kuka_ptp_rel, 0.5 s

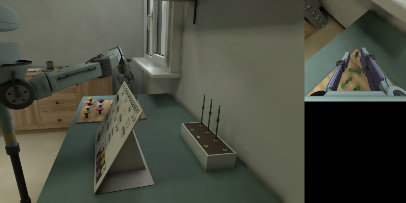R joints -27 100 -90 55 -104 68 40, 707 643 169, 40 40 -82, 71 -71 0, 30. Torso joints 611. Base. Camera 565 -778 465, 20 93 -31, 98 -21 2

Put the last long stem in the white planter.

PTP_REL {A1 -1.71, A2 -0.87, A3 -0.24, A4 -3.58, A5 0.01, A6 -0.95, A7 -1.86}
